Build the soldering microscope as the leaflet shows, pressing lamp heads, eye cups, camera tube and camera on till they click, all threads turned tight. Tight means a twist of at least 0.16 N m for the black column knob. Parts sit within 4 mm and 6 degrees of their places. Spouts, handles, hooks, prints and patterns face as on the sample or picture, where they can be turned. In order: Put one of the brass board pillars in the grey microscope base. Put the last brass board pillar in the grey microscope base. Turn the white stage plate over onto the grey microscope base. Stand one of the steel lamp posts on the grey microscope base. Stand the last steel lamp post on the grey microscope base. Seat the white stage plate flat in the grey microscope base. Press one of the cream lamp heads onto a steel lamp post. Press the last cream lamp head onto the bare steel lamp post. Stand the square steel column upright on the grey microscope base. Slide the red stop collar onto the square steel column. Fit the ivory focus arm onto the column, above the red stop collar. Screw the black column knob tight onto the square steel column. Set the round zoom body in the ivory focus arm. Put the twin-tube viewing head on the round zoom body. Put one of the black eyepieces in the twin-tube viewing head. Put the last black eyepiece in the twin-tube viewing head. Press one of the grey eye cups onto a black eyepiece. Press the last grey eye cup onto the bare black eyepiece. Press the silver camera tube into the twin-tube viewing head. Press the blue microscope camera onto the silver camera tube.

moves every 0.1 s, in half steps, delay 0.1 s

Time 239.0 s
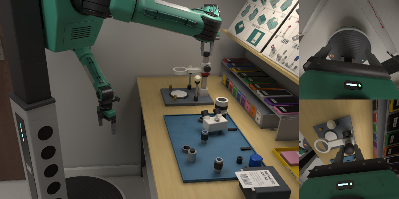C525 R572612627503600501600497492033e549557535 L441714603499600500568501427111e395608665

R496498499500556503500e497502509
R496498499500542503500
R497498500501540501500
R497498500501540501500
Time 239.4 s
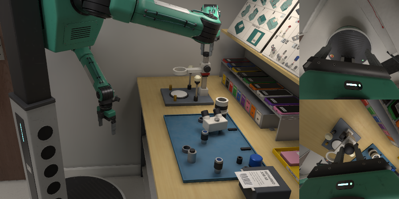C525 R572612627503600501583498444033e549559536 L441714603499600500568501427111e395608665

R496498499501544501500
R496498499501572501500
R497498500501602501500
R497498500501614501500e495510509
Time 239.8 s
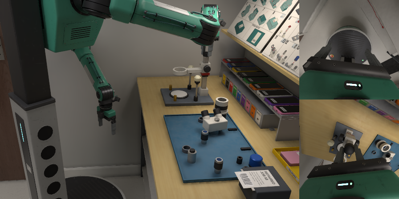C525 R572612627502600500554499416033e548561536 L441714603499600500568501427111e395608665

R496498499503618500500
R497498497503620500500
R496498499501614501500
R497498500501586501500
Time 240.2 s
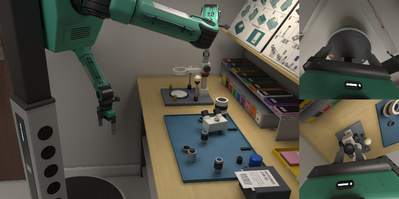C525 R572612627502600501470501405033e547564536 L441714603499600500568501427111e395608666

R497498500500556500500
R497498497500542500500e499500507
R497498497500538500500
R497498497500538500500
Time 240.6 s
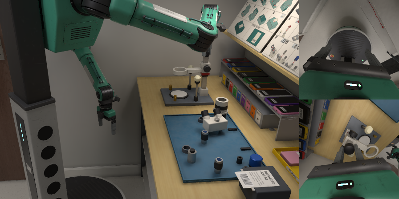C525 R572612627502600501428502431033e546566537 L441714603499600500568501427111e395608666

R499498499500544500500
R499498499500572500500
R497498500500594500500
R496498499500566500500e495508509
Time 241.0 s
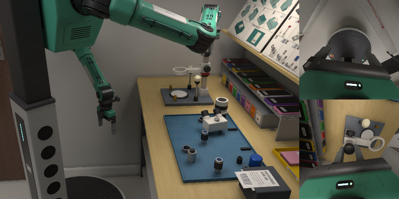C525 R572612627501600501407502464033e545568537 L441714603499600500568501427111e395608665

R496498499500524500500
hold
hold
hold
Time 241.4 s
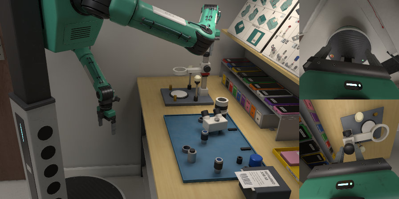C525 R572612627502600501400502493033e544570537 L441714603499600500568501427111e395608665

hold
hold
R497500500
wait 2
R499500499499500501510
R499500499499500501509
hold
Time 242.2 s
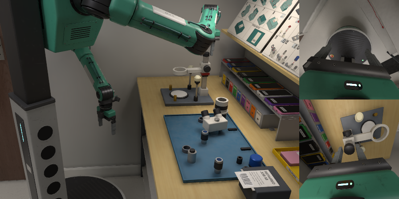C525 R572612627501600501400501493043e544570538 L441714603499600500568501427111e395608665

hold
R496496499501496499500
R496496499501466499500
R499498499500432500500
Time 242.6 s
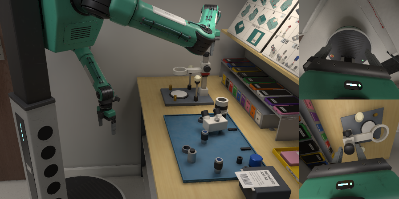C525 R572612627502600501401502489042e544570538 L441714603499600500568501427111e395608665

R499496499497406500500
R497498500497390500500e509476503
R497498500500382500500
R499496499500382500500
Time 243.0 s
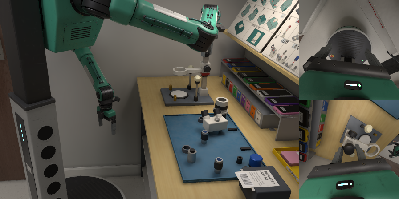C525 R572612628502600501434501425042e546566537 L441714603499600500568501427111e395608665

R497496497499380499500
R497498500499382499500e506480503
R497498500497382500500
R497496500497382500500
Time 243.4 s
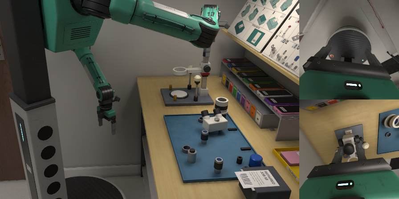C525 R572612627502600501517500401042e548563536 L441714603499600500568501427111e395608666

R497498500499382499500
R499498499500380500500e506482500
R499498499497382500500
R499496499499390499489
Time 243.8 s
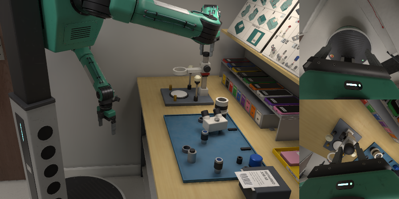C525 R572612627502600501588499452042e549559536 L441714603499600500568501427111e395608665

R496498499500430500500
R499498499500474500500
R497498500500496500497
hold
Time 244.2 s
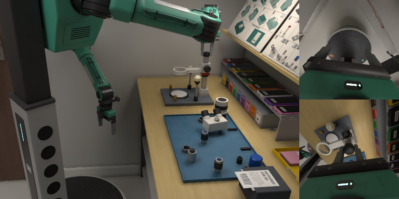C525 R572612627502600501600498492033e549557535 L441714603499600500568501427111e395608665

hold
R497496500500524500500
R496496499500552500500
R497496497500580500500e497504506
R497496497501598501500
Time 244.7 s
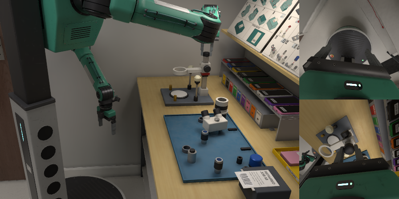C525 R572612628502600501596498474033e549558536 L441714603499600500568501427111e395608665

R499496499503604500500
R497496500501606499500
R497496500500608500500e493510507
R499496499501608501500
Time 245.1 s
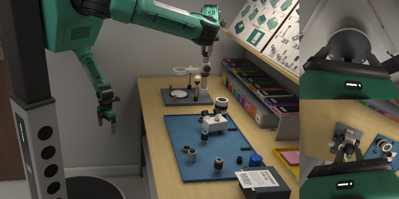C525 R572612627502600501552499414033e548561536 L441714603499600500568501427111e395608666

R497496497503608500500
R496496499501604499500
R496496499500590500500e495508511
R497498500500570500506
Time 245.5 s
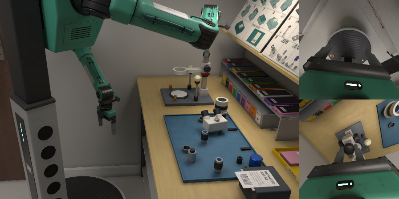C525 R572612627502600501474501403033e547564536 L441714603499600500568501427111e395608666

R499498499500552500500
R496498499500538500500
R497498497500522500500
hold
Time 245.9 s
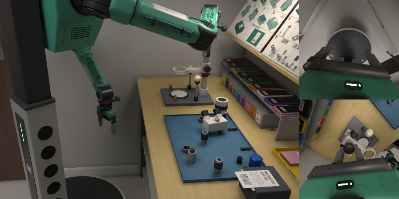C525 R572612628502600501438502421034e546565537 L441714603499600500568501427111e395608665

hold
R497498497500502500500
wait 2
R497498497500502500512
hold
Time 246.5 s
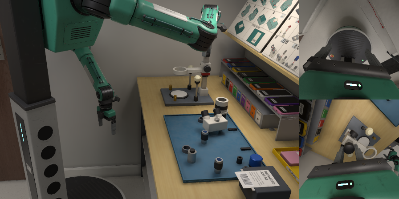C525 R572612628502600501436502423033e546566537 L441714603499600500568501427111e395608665

hold
hold
R497488500
R497468500
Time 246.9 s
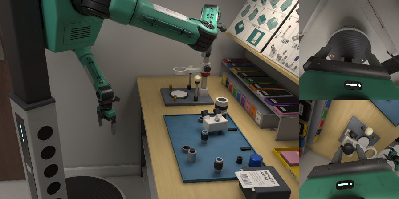C525 R572612627501600501435502424045e546566537 L441714603499600500568501427111e395608665

R497456492500498500533
R499452477500496500500
R504468455500492500500
R511494430500486500500
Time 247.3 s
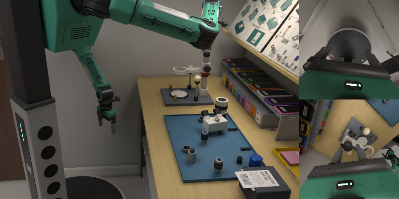C525 R572605625501600501436502423045e548563535 L441714603499600500568501427111e395608665

R516520408499482501500e511502419
R517536398499480501500
R516548393499480501500
R514552398499478501500
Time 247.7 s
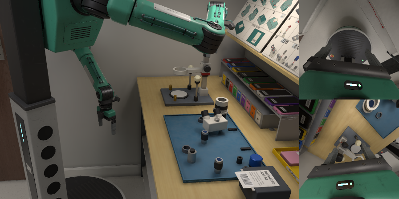C525 R575608607501600501446501416078e550564517 L441714603499600500568501427111e395608665

R516552399499478501500
R516556399499480501500
R514558401500480500500
R514562403500480500500e484494427
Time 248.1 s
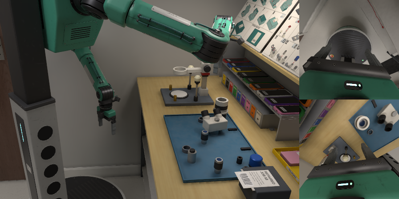C525 R579620585500600500461500408078e547565497 L441714603499600500568501427111e395608666

R512566418499480501500e486494442
R507568438499484501500
R503562462500490500500
R501550484
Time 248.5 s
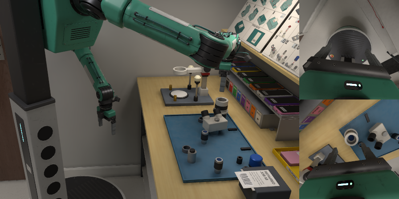C525 R582635567499600500474500403078e544565483 L441714603499600500568501427111e395608666

R497532497
R497512500
hold
hold
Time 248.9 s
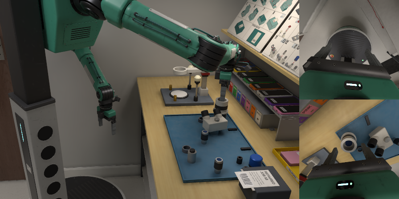C525 R583643565500600500476500403078e543567483 L441714603499600500568501427111e395608666

hold
R497510503
R497524503
R496536502
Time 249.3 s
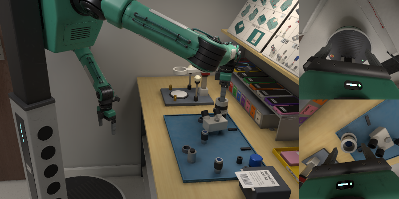C525 R583645565500600500476500403078e543568483 L441714603499600500568501427111e395608666

R497540500
R497534500
R497524500
R497512500
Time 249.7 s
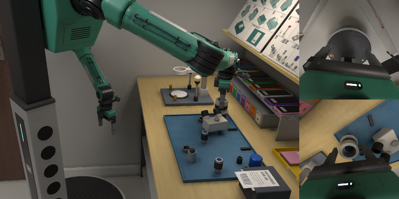C525 R583653565500600500476500403078e542571485 L441714603499600500568501427111e395608666

hold
hold
R497498500499498499460
R497498500499498499460
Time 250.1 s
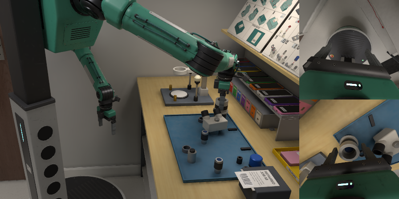C525 R583654565500600500476500403077e541572485 L441714603499600500568501427111e395608666

R497496500500500500460
R497496500500500500490
R497496500500500500490
R497496500500500500490
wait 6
R497494500
hold
hold
R497474500
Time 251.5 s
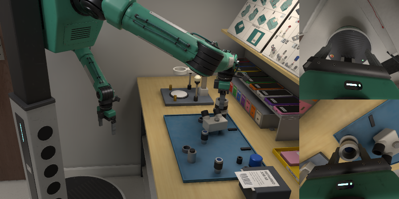C525 R583654565500600499476499403057e541572486 L441714603499600500568501427111e395608666

R493450502
R478428512
R457414522
R436412541501500499500e510478504
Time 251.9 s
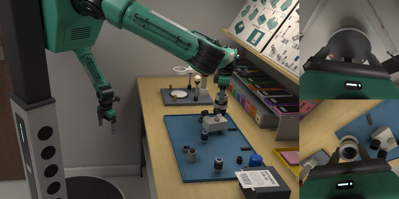C525 R581646566500600499476499403057e542569484 L441714603499600500568501427111e395608666

R424418557e512486519
R418426566e512498536
R420430573501502499500e514502549
R423430578
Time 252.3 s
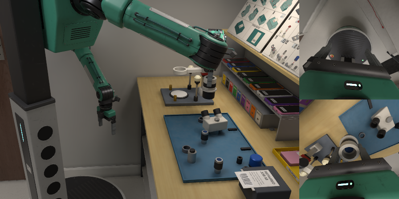C525 R566629577500600499476499403057e544566486 L441714603499600500568501427111e395608666

R424432580
R429434584499500499500
R430434588500500497500
R435436592
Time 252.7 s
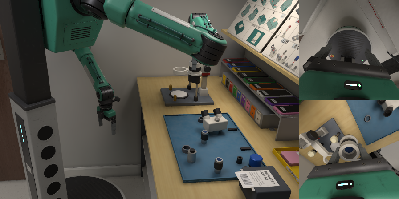C525 R551615594501600499476500403057e547568501 L441714603499600500568501427111e395608666

R442440594
R454452592e506476602
R467468584501500499500e505464588
R485498563e497482564
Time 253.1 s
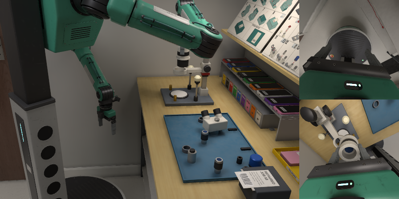C525 R539604614502600499475500403057e548566523 L441714603499600500568501427111e395608665

R495528540e491506538
R502542516e491518516
R503538503e493516504
R500522497
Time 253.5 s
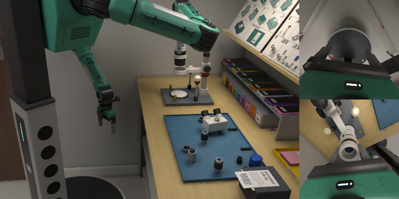C525 R537608624503600500475501403057e547566532 L441714603499600500568501427111e395608665

hold
hold
hold
R497496500
R500500503497500500500
